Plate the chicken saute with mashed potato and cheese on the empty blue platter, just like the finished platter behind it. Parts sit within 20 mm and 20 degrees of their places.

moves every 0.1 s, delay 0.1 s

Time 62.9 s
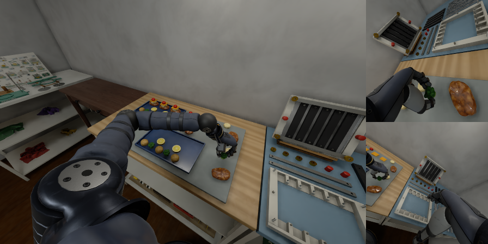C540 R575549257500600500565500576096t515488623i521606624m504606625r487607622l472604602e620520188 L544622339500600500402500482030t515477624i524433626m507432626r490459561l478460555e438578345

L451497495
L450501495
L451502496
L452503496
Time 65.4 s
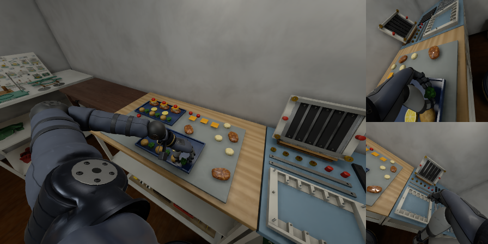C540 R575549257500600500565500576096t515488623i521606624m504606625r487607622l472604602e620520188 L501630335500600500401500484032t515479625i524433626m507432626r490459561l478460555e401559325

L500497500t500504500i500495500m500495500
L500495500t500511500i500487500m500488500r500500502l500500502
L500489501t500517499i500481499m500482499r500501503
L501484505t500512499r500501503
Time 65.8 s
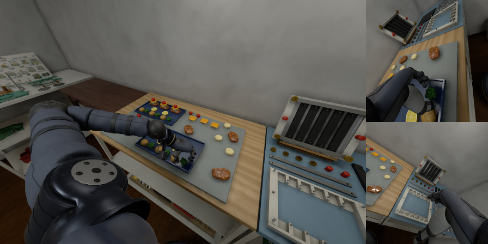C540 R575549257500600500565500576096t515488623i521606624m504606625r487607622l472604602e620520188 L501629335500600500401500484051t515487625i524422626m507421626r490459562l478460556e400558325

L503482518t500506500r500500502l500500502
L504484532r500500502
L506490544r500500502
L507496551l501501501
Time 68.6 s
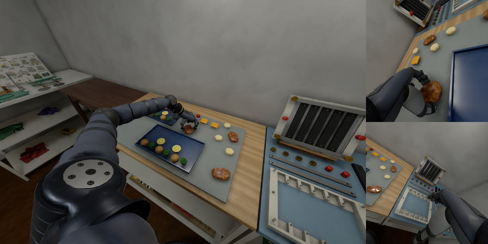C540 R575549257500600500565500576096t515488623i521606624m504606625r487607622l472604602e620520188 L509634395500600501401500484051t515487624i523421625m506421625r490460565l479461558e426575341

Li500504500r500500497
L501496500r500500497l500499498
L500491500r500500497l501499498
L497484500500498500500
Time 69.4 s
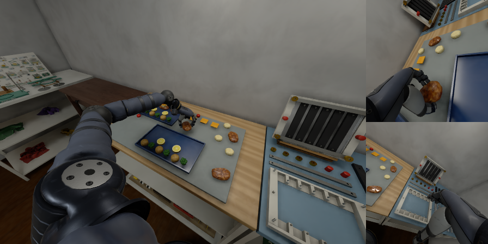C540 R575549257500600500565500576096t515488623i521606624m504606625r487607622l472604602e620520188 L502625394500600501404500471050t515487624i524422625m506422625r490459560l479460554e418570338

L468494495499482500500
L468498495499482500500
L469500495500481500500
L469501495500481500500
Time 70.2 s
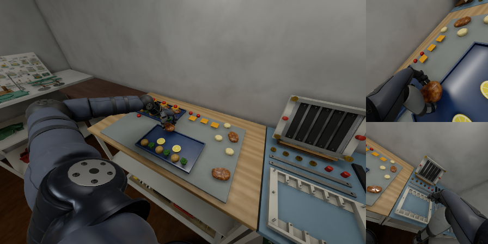C540 R575549257500600500565500576096t515488623i521606624m504606625r487607622l472604602e620520188 L475624389500600501434500425050t515487624i524422625m506422625r490459560l479460554e399555323

L472504496500483500500
L477504497500486500500
L483503497499490500500
L491501498499495500500
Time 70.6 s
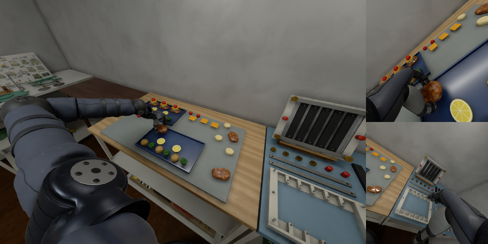C540 R575549257500600500565500576096t515488623i521606624m504606625r487607622l472604602e620520188 L465626388500600500451500413050t515487624i524422625m506422625r490459560l479460554e395551318

hold
L500500500
hold
L500501500
L500509500
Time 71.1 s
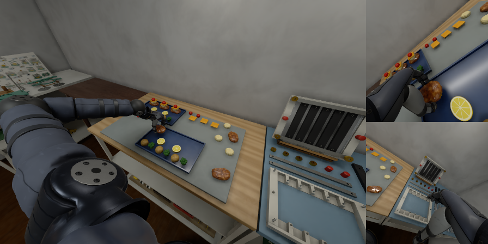C540 R575549257500600500565500576096t515488623i521606624m504606625r487607622l472604602e620520188 L464626388500600500452500412050t515487624i524422625m506422625r490459560l479460554e395550317

L500517500
L500516500
L500511500501499500500
L500504500501499500500
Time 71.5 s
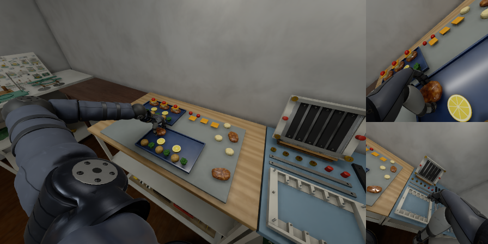C540 R575549257500600500565500576096t515488623i521606624m504606625r487607622l472604602e620520188 L464632388500600500452500412050t515487624i524422625m506422625r490459560l479460554e396552319

L500501499
hold
hold
L500501500500502500500t500496500i500503500m501502500
L500500500500503500500t500499500i500501500m500501500
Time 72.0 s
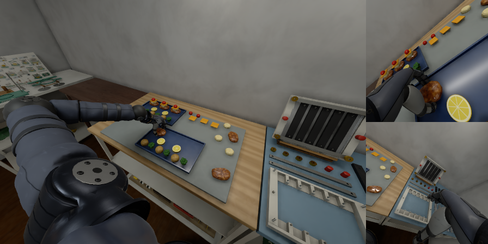C540 R575549257500600500565500576096t515488623i521606624m504606625r487607622l472604602e620520188 L464633388500600501452500412050t515487624i524422625m506422625r490459560l479460554e396552319

Lt500501500i500499500m500499500
Lt500502500i500498500m499498500
L500498500t500503500i500496500m500496500
L500495500t500504500i500495500m500495500
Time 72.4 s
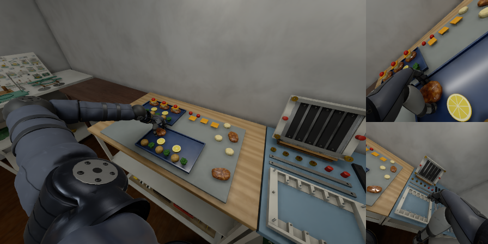C540 R575549257500600500565500576096t515488623i521606624m504606625r487607622l472604602e620520188 L464632388500600500450500413055t515490624i524420626m506419626r490459560l479460554e396552319

L502488500500501500500t500507500i500490500m500491500r500500502l500500502
L506482499500502500500l500500503e498502498
L519480498500505500500m500495500l500500503
L533482497500510500500t500501500i500499500r500500502
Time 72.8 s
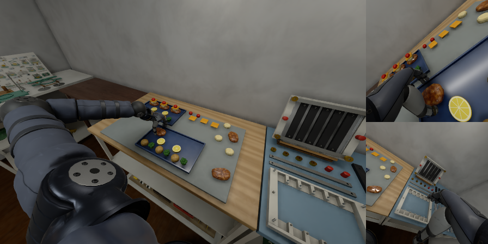C540 R575549257500600500565500576096t515488623i521606624m504606625r487607622l472604602e620520188 L468626387500600501447501415071t515496624i524410626m506411626r490459561l478460556e395552319

L546489496500514500500l500500502
L553494496500516500500r499500502
L556498495500517500500r499500502
L556499495500518500500r500500502l500501501
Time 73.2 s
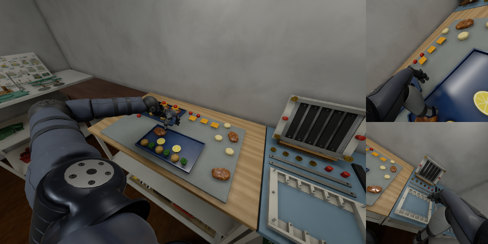C540 R575549257500600500565500576096t515488623i521606624m504606625r487607622l472604602e620520188 L489623386500600500429500429071t515496624i524410626m506410626r490459564l478460558e404560328

L556499495500518500500
L556499495500517500500r500501501
L556500495500517500500r500501501l501501501
L556500495500517500500
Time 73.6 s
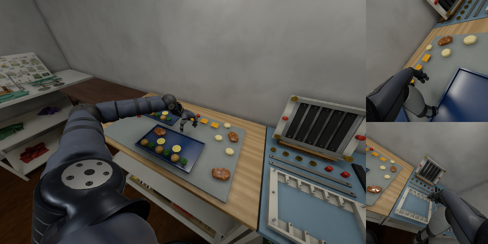C540 R575549257500600500565500576096t515488623i521606624m504606625r487607622l472604602e620520188 L513623384500600500413500450071t515496624i524410626m506410626r490460566l478461559e420570339

L555500495500517500500e545513519
L555500495500517500500
L556500495500517499500
L556501495500517499500
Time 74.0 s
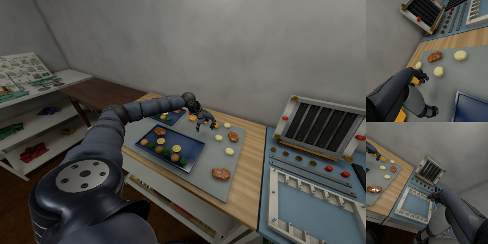C540 R575549257500600500565500576096t515488623i521606624m504606625r487607622l472604602e620520188 L537623382499600500404499474071t515496624i524410626m506410626r490460566l479461560e441576346

L556502495501517500500
L555503495501517500500
L553504495500516500500
L550504496500515499500
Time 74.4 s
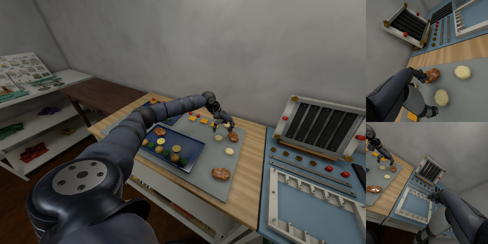C540 R575549257500600500565500576096t515488623i521606624m504606625r487607622l472604602e620520188 L560624380499600500400499498071t515496624i524410626m506410626r490460566l479461560e466579348

L541503496501513499500
L530502498501509500500
L515501499501505500500
hold
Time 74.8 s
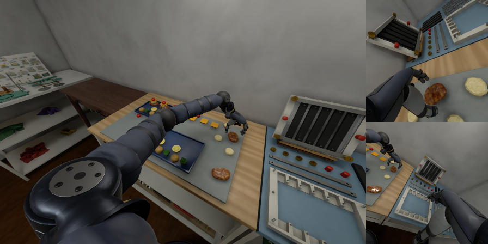C540 R575549257500600500565500576096t515488623i521606624m504606625r487607622l472604602e620520188 L574625379499600500401499513071t515496624i524410626m506410626r490460566l479461560e482578345

hold
hold
L500508500t500496500i500503500m500504500
L500515500t500495500i500504500m500505500
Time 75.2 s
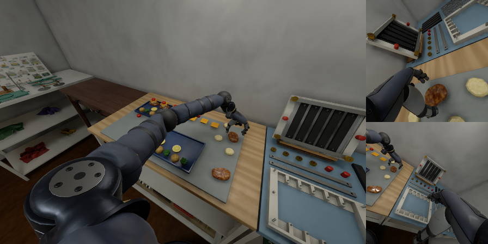C540 R575549257500600500565500576096t515488623i521606624m504606625r487607622l472604602e620520188 L574626379500600501401500513070t515496624i524411626m506411626r490460566l479461560e483579345

L500519500t500495500i500504500m500505500e501505498
L500517500t500496500i500504500m501505500
L500513500t500496500i500504500m501505500
L499509500t500496500i500504500m500505500
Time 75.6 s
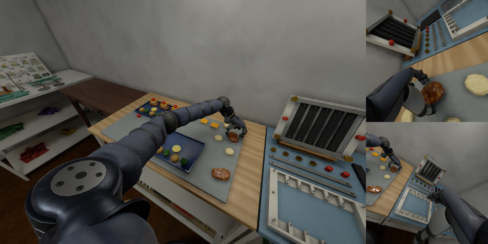C540 R575549257500600500565500576096t515488623i521606624m504606625r487607622l472604602e620520188 L574634379500600501401500513058t515490624i524416626m507418626r490460566l479461560e483581344

L500504500t500496500i500505500m500505500
L500501500t500496500i500505500m500506500
Lt500501500i500505500m500500499
Lt500500499i500501500m500501500
Lt500495499i500501499m500503499r500500499l500499499
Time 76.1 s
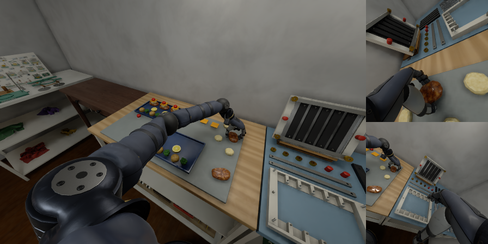C540 R575549257500600500565500576096t515488623i521606624m504606625r487607622l472604602e620520188 L574635379500600501401500513053t515489624i524422626m506421625r490460566l479461560e483582344

Lt500492500r500500497l500500497
L500499500i500502500m500504499
L500494500i500503500r500500497l501500497
L498487500499499500500r500500497
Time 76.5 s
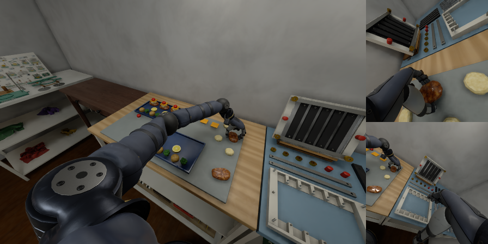C540 R575549257500600500565500576096t515488623i521606624m504606625r487607622l472604602e620520188 L574634379500600501401500513051t515487624i524421625m507422625r490460563l479461557e483581344

L491480499499496500500l501499498
L481477499500493500500
L468481499500488500500r500499498l500499499
L459487499500484500500
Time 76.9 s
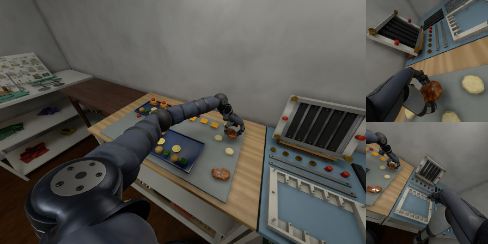C540 R575549257500600500565500576096t515488623i521606624m504606625r487607622l472604602e620520188 L566625379500600500400500502051t515487625i524422625m507422625r490460560l479460555e471579347

L454493498500482500500
L454496498500482500500e446493501
L455500497499482500500e448492497
L455500498499482500500
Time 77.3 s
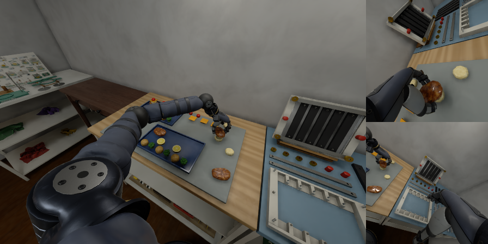C540 R575549257500600500565500576096t515488623i521606624m504606625r487607622l472604602e620520188 L547623378500600501403500476051t515487625i524422625m507422625r490459559l479460554e448577347

L454500498499482500500
L454500498500482500500
L454500498500482500500
L455501498499481500500
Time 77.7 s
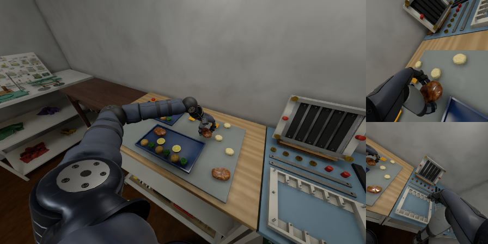C540 R575549257500600500565500576096t515488623i521606624m504606625r487607622l472604602e620520188 L527624377500600501413501451051t515487625i524422625m507422625r490459559l479460554e429573342

L455501498499481500500
L454501498500482501500
L454502499500482501500
L455503499500482500500
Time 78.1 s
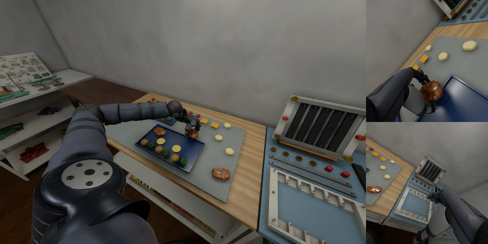C540 R575549257500600500565500576096t515488623i521606624m504606625r487607622l472604602e620520188 L507624376500600501430500429051t515487625i524422625m507422625r490459559l479460554e413567335

L456504498499483500500
L459504498499484500500
L467503499500486500500
L476502499500490501500
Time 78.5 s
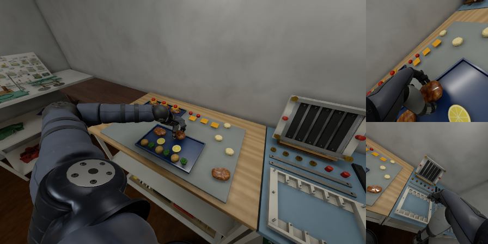C540 R575549257500600500565500576096t515488623i521606624m504606625r487607622l472604602e620520188 L490626375501600500448501414051t515487625i524422625m507422625r490459559l479460554e403560327

L487501499500495501500
hold
Lt501494499r499499499l500500499
L500500500
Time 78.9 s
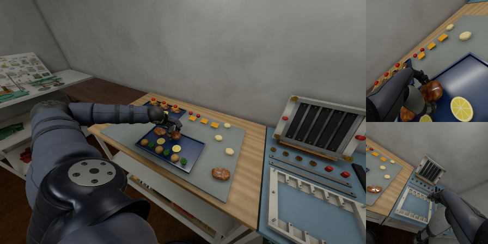C540 R575549257500600500565500576096t515488623i521606624m504606625r487607622l472604602e620520188 L487626375500600500452500412051t515487624i524422625m507422625r490459559l479460554e401559326

L500501500
L500509500
L500517500
L500516500
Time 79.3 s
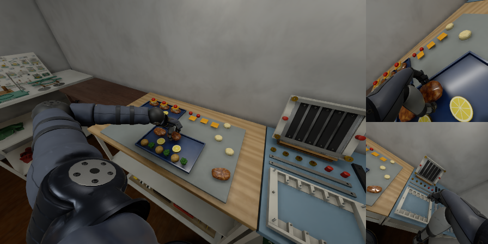C540 R575549257500600500565500576096t515488623i521606624m504606625r487607622l472604602e620520188 L487630375500600500452500412051t516487624i524422625m507422625r490459559l478460553e402560326

L500510500
hold
L500501500
hold
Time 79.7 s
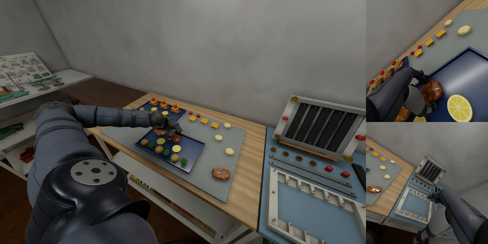C540 R575549257500600500565500576096t515488623i521606624m504606625r487607622l472604602e620520188 L487633375500600500452500412051t516487624i524422625m507422625r490459559l478460553e402560327

hold
L500500500500498500500t500496500i499502500
L500500500500497500500t500499500i500501500m500501500
Lt500501500i500499500m500499500
L500499500t500502500i500498500m500498500
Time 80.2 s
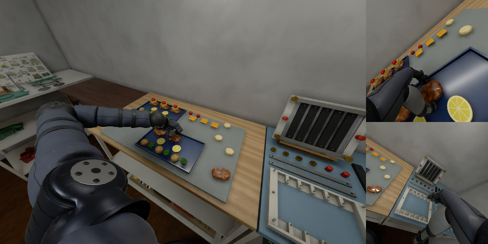C540 R575549257500600500565500576096t515488623i521606624m504606625r487607622l472604602e620520188 L487633375500600500454500411052t515488624i524422625m507422625r490459559l478460553e403561327

L500497500t500503500i500496500m500496500
L500494500t500504500i500495500m500496500
L501489499t500507500i500491500m500491500r500501503l500501502
L503484496500499500500r500502503l500501504
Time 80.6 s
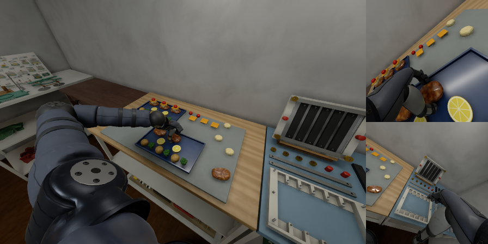C540 R575549257500600500565500576096t515488623i521606624m504606625r487607622l472604602e620520188 L487631375500600500454500411060t515492624i524416625m507417625r490459559l478460554e402560326

L511482489500497500500t500503500r501502503
L520483480500496500500r500501503l501500504
L530487472500495500500r500500502l501500502
L535492467500493500500r500500502
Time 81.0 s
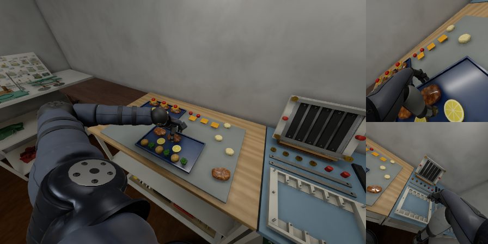C540 R575549257500600500565500576096t515488623i521606624m504606625r487607622l472604602e620520188 L493624369500600500458500409071t515496624i524411625m507411625r490461563l479461558e406563330

L537497465499493500500l500500501e534523523
L536499465500493500500r500499502e540524523
L536499465500493501500e546526523
L536500464500493501500e552527521
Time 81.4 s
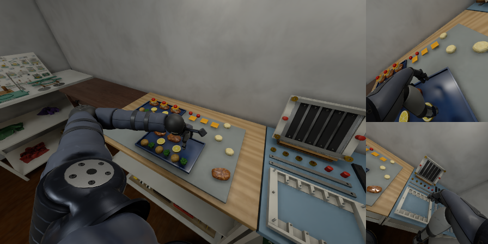C540 R575549257500600500565500576096t515488623i521606624m504606625r487607622l472604602e620520188 L509623354500600500468500405071t515496624i524411625m507411625r490460565l478461560e422574339

L537500465500493500500e557526517
L537501465500492500500e561525513
L536502465500492500500e563524508
L536503465500493500500e564516504
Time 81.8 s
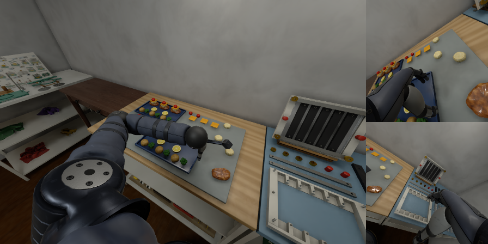C540 R575549257500600500565500576096t515488623i521606624m504606625r487607622l472604602e620520188 L524623339500600500479500402071t515496624i524411625m507411625r490460566l478461560e448584345

L535504466499494501500e563502503
L532504468499494501500e559491502
L526504474500495500500e548487500
L519503481500496500500e536485499
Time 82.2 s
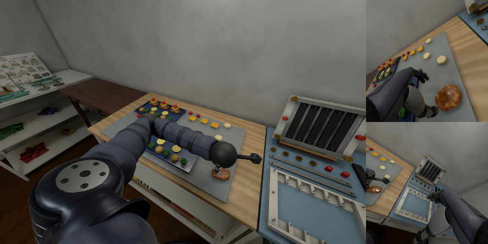C540 R575549257500600500565500576096t515488623i521606624m504606625r487607622l472604602e620520188 L539624325500600500488500401071t515496624i524411625m507411625r490460566l478461560e472582346

L510502490e520490499
hold
L500500500
hold
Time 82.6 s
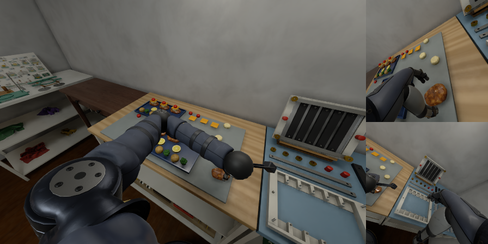C540 R575549257500600500565500576096t515488623i521606624m504606625r487607622l472604602e620520188 L543625322500600500491500400071t515496624i524411625m507411625r490460566l478461560e477580346

hold
hold
L500507500t500494500i500505500m500505500e500497501
L500515500e501493502
